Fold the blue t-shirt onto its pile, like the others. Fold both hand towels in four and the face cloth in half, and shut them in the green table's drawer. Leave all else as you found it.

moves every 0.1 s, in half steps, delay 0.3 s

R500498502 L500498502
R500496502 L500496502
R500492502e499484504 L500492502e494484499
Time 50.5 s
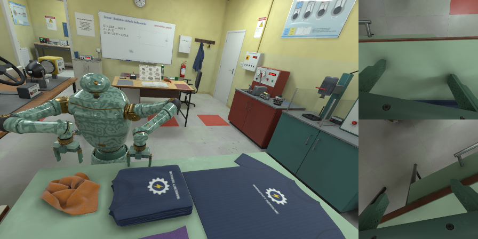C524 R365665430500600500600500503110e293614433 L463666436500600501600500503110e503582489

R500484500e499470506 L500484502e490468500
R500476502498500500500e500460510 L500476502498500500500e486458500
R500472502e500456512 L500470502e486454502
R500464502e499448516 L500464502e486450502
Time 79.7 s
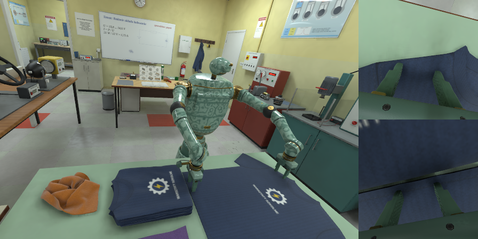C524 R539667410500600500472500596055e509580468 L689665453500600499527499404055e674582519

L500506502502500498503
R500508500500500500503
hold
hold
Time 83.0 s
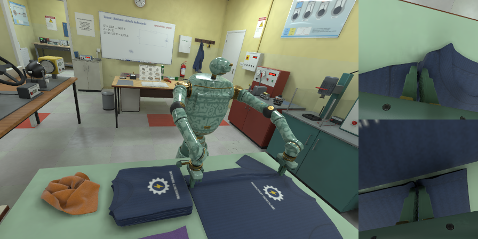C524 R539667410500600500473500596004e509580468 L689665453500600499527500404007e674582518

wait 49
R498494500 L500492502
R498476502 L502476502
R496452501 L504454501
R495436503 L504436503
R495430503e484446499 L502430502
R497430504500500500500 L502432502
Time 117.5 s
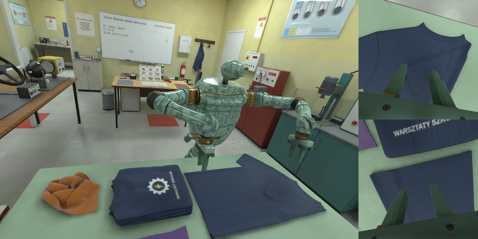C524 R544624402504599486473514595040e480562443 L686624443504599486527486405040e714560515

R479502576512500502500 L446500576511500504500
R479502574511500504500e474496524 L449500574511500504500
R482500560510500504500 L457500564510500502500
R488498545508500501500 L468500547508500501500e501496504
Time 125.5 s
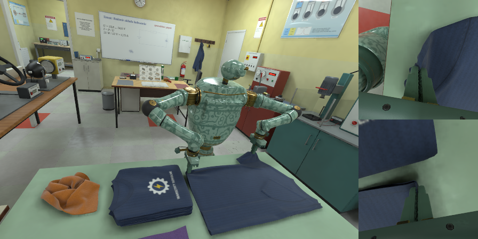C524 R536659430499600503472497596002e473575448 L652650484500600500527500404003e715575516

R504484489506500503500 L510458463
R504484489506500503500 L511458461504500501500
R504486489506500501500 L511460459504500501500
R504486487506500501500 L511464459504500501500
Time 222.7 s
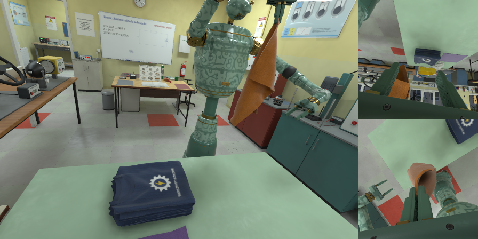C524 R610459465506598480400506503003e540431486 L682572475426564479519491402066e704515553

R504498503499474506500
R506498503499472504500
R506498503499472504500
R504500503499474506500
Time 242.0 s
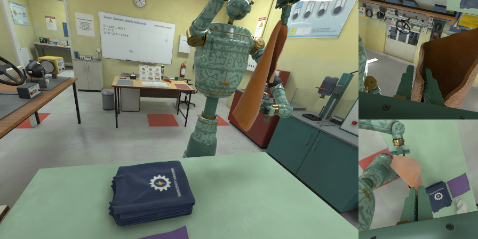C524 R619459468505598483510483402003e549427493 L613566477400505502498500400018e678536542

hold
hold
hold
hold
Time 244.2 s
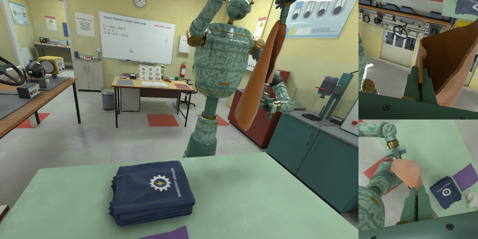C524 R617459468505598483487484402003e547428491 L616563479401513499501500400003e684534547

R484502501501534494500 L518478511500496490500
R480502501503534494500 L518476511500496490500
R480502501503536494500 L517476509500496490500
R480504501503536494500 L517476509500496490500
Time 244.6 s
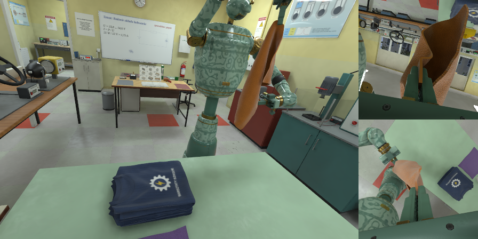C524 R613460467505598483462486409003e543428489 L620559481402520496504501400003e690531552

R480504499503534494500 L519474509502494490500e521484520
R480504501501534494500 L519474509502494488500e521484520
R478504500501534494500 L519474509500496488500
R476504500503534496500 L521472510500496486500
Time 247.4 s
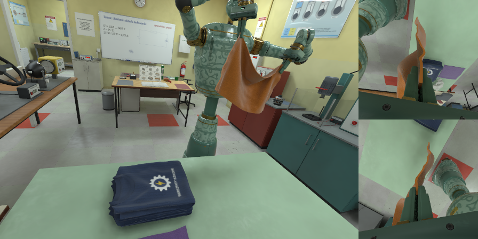C524 R571480467505599484419514557003e500448477 L649512493463592485524494403003e713487554

R469522501503536494500 L509462506500496478500
R469522501501534494500 L509462506500496478500
R469522501501534494500 L509462508500496478500
R467520501501534494500 L507462507500496478500
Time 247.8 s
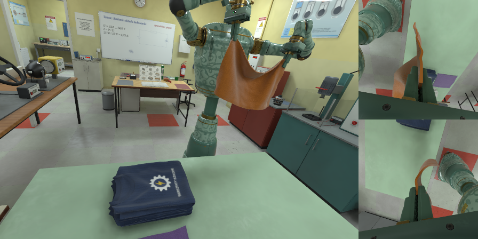C524 R564484467504599483437516576003e494453477 L652504494478596484526490404003e712479550

R469520503503534494500 L507464507499496480500
R475518502503528496500 L505470505499496484500
R482514501500520498500 L503478505498496487500
R492506501500512498500 L502488502499498492500
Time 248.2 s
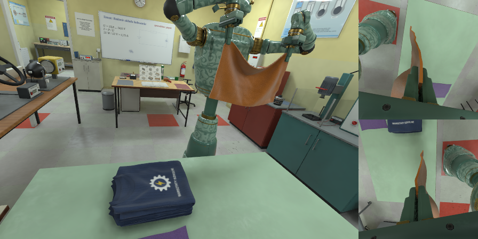C524 R558489467505598483458517589003e487458479 L654497496495599484526486405003e709470546

R498500502
hold
hold
hold
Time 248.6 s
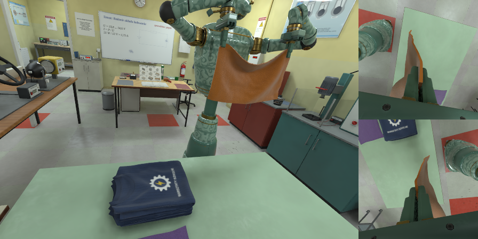C524 R554492468505598483473517595003e483461480 L655492496505599484527483405003e707464544

L500498502
hold
L500498502498500500500
hold
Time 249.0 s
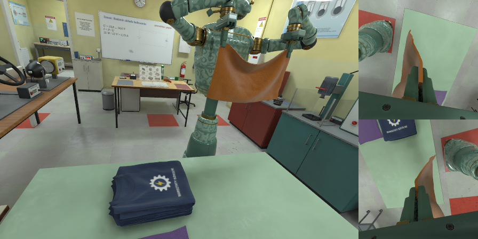C524 R554492468505599484473517595003e483461480 L655492496505599484527483405003e707464544

L500500500
hold
hold
hold
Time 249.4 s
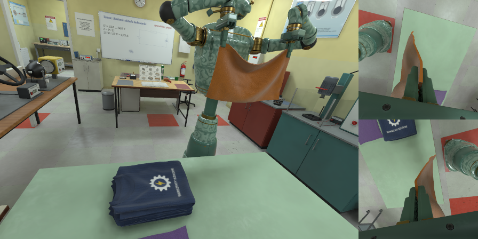C524 R554492468505599483473517595003e483461480 L655492497505598483527482405003e708464544

hold
hold
hold
hold
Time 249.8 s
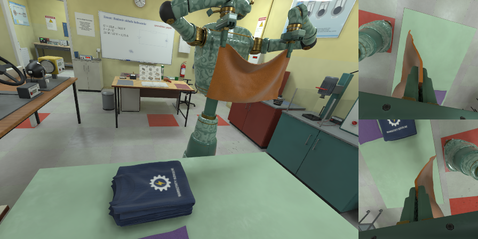C524 R554492468505599483473517595003e483461480 L655492496505598483527482405003e708464544

hold
hold
hold
hold
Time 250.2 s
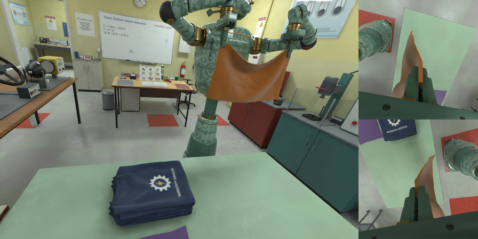C524 R554492468505599483473517595003e483461480 L655492496505598483527482405003e708464544

hold
hold
hold
hold
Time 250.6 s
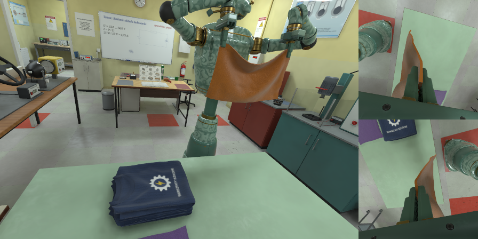C524 R554492468505599483473517595003e483461480 L655492496505598483527482405003e708464544

hold
hold
hold
R500504500 L500504500
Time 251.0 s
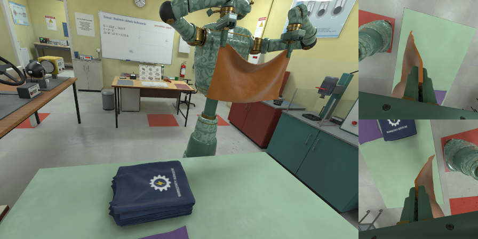C524 R554492468505599484473517595003e483461480 L655492496505598483527482405003e708464544

R500512500e500516498 L500512500e500512500
R500520502e500524498 L500520502e500520500
R500526502e500530500 L500526502e500528500
R500532500e500534500 L500532500e500532500
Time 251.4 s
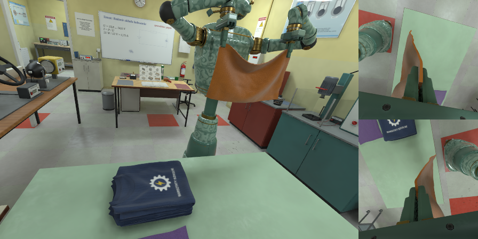C524 R554492468505599483473517595003e483462480 L655492496505598483527482405003e708464544

R500540500e500542498 L500540500e500540500
R500544502e500546498 L500544500e500544498
R500552502e498550498 L500550500e502550498
R500552500e498550498 L500552502e502548498
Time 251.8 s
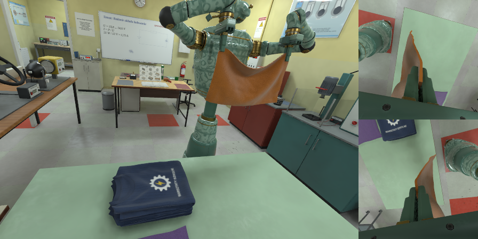C524 R554498468505599483473517595003e484468480 L655498496505598483527483405003e708470544

R500544500e498544498 L500546502e502544500
R500538500e500542498 L500540500e500542498
R500542502e500544498 L500542500e500544498
R500544500e500546498 L500544500e500546498
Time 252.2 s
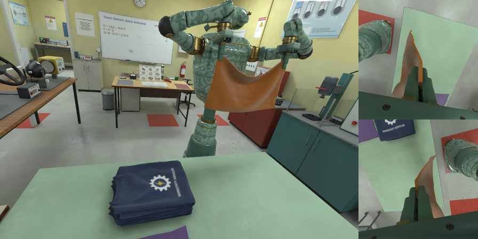C524 R554509468505599484473517595003e483478479 L655509496505598483527482405003e708480544

R498548500e498548498 L500546500e502548498
R500546500e499548496 L500546500e502548498
R500542502e501546496 L500542502e503544496
R500540502e501542496 L500538502e501540496
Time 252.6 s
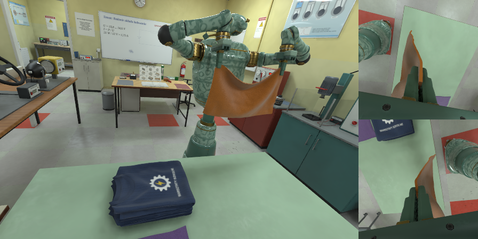C524 R554518468505599483473517595003e484487479 L655518496505598483527482405003e708489544

R500540502e498540498 L500538500e501540496
R500542500e501544496 L500544500e503544496
R500542500e501544496 L500542500e503544496
R500544500e501546494 L500544500e503544496
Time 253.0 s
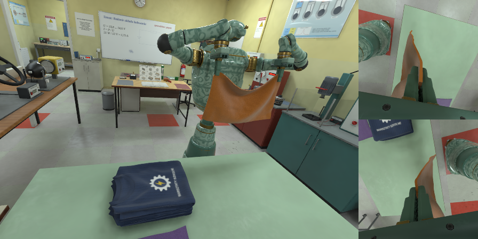C524 R554527468505599483473517595003e483497478 L655527496505598483527482405003e709499543

R500542500e499544496 L500542500e503542496
R500544500e499546494 L500544502e501546494
R500542502e501546494 L500542502e503546494
R500544502e499546494 L500544500e503546494
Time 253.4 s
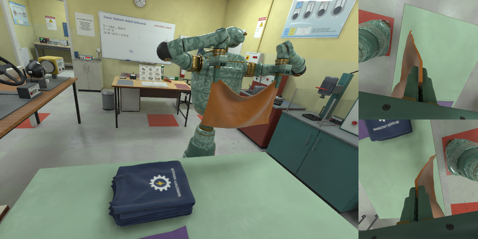C524 R554537467505599483473517595003e484506477 L655537496505598483527482405003e709508542

R500542500e501544494 L500542500e503544494
R500546500e499548492 L500546500e503546494
R500544500e501546492 L500544500e503544492
R498536502e501538494 L500536500e503538494
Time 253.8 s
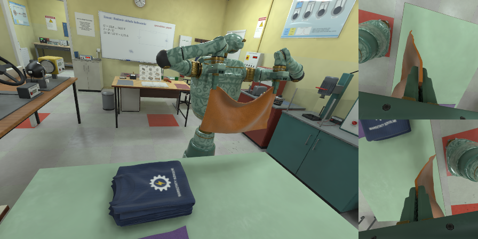C524 R554546467505598483473517595003e484516476 L655546496505598483527482405003e710518541

R498536502e501538494 L500536502500500500500e503538494
R500544502e501546492 L500542502e503546492
R500548500e502550490 L500546500e504548490
R500546500502500500500e502548490 L500546500e504548490
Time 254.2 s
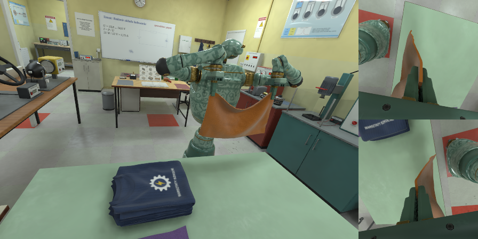C524 R554555467505598483473517595003e484525474 L655555496505598483527482405003e710527540

R500544500e502548488 L500546502e504548490
R500540502e502544490 L500540502e504544490
R500536502e502540490 L500536500e504540490
R500538502e502542490 L500538500e504540490
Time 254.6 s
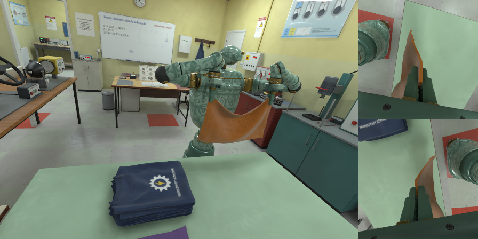C524 R554565467505599484473517595003e484535472 L655565496505598483527483405003e711537538

R500538500e502540490 L500538500e506538491
R500538500e502540490 L500536502e506540491
R500532502e504540489 L500532502e504538489
R500526502e504534489 L500526502e502534488
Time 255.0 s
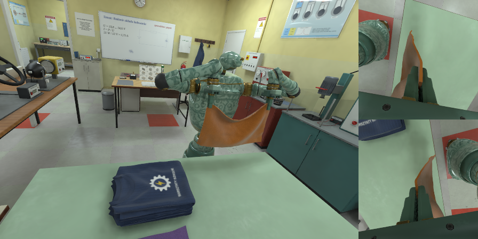C524 R554574467505599484473517595003e484546469 L655574496505598483527483405003e712548536

R500520502e501524492 L500520502e501524492
R497512504498500500500e501514496 L500512502e501514496
hold
hold
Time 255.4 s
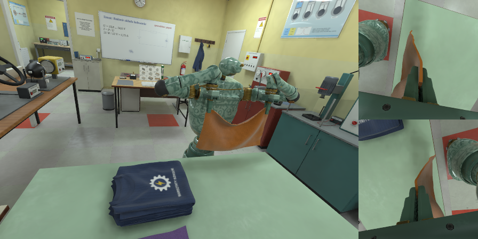C524 R554580467505599484473517595003e485552468 L655580496505598483527483405003e713553534

L500500502
hold
hold
hold
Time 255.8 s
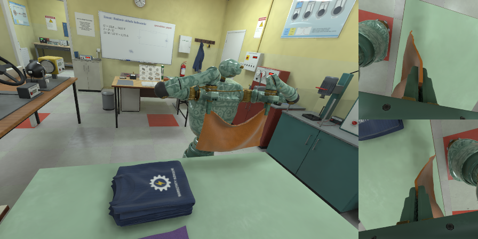C524 R554582468505598483473518595003e485554467 L655582496505598483527483405003e713555533

R498504498 L505504497
R497508493 L507508495
R496514487 L512510492
R494518485500502500500 L514514490
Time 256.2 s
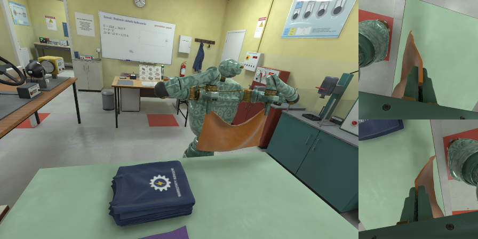C524 R554582468505598483473517595003e485554467 L655582496505598483527483405003e713555533

R493518483 L516516489498498500500
R493518483 L516516489
R494514487 L514510490
R497510491 L509508493
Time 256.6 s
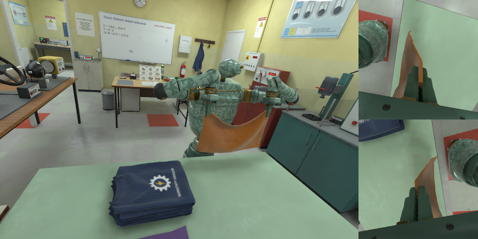C524 R553585465505599483473517595003e483556468 L657585494505599484527483405003e714557535

R499504496
R498502498
hold
hold
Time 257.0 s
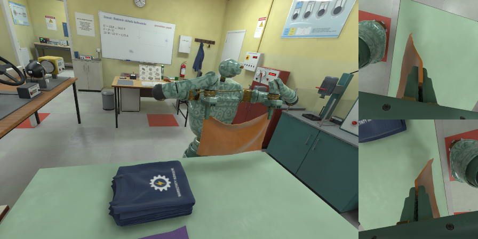C524 R552588462505598483473517595003e482558469 L660587492505598483527482405003e715559537

hold
hold
hold
hold
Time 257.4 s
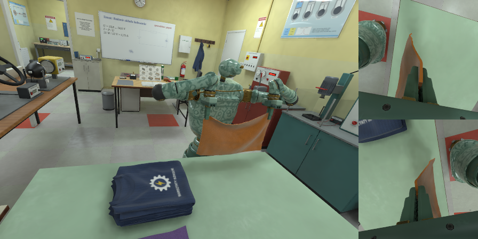C524 R552588462505598483473517595003e482558469 L660587492505598483527482405003e715559537

hold
hold
hold
hold
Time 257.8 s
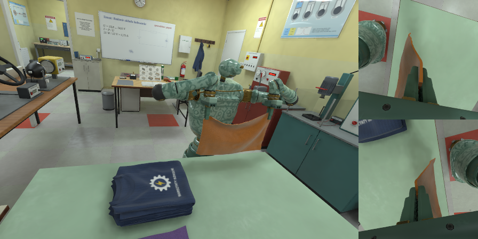C524 R552588462505598483473517595003e482558469 L660587492505598483527482405003e715559537

hold
hold
hold
hold
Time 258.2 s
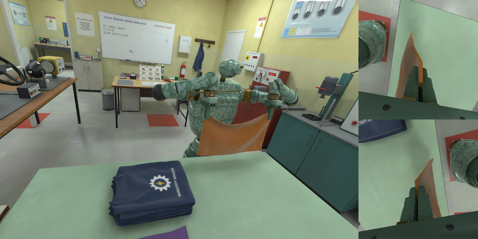C524 R552588462505598483473517595003e482558469 L660587492505598483527482405003e715559537

hold
R498512498 L504512499
R497526493 L509526495
R494542487 L512542490
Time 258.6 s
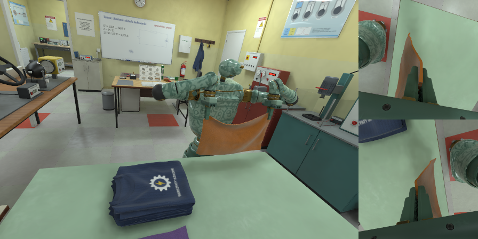C524 R552588462505598483473517595003e482558469 L660587492505598483527482405003e715559537

R493550481 L515550486
R496554475 L515554482
R501552472 L516552478
R505548468 L513550472
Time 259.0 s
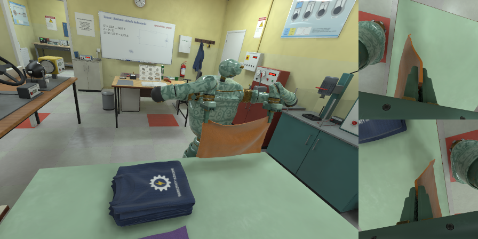C524 R551595460505599483473517595003e480561469 L662594491505598483527483405003e716562538

R508546465 L512546466
R511546461 L511544461
R511546457 L511544457
R514542456 L512542455
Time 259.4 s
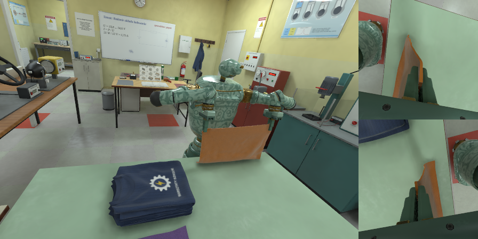C524 R552606454505599484473517595003e479568470 L665605485504598483527483405003e717568539

R514540454 L512542453
R514540454 L514540454
R514538454 L514538454
R512538453 L514536454
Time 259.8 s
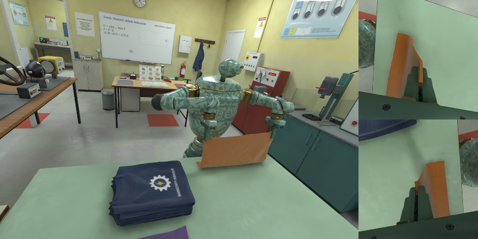C524 R554615445505599484473517595003e482573468 L667614476504598483527483405003e715573536

R512538453496502499500 L514536452496500497500
R512536451 L515536450
R515534450 L515534450496500499500
R515532448496500499500 L515532450496500499500
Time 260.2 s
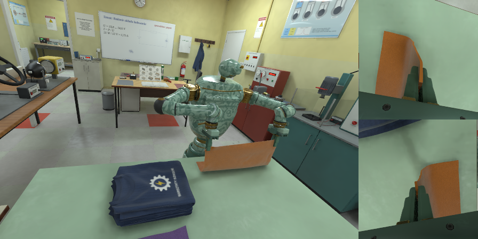C524 R557624435505599484473517595003e486577465 L670623466505598483527483405003e713577532

R515530448 L515530448
R515528448496502499500 L515528446494498499500
R515524446496502497500 L515526446
R515522446 L515522446496500497500
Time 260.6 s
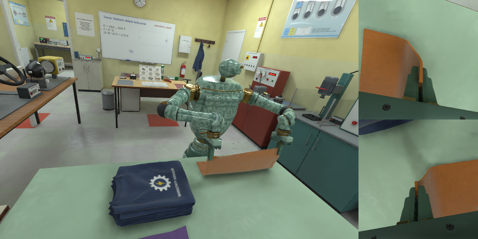C524 R560632424505598482473519594003e491581463 L673630456505598482527481406003e710581527

R516518444496500499500 L515518446496500497500
R516516442494500499500 L516516444494500499500
R516516442 L518514442
R516514442496502499500 L518514440496500499500
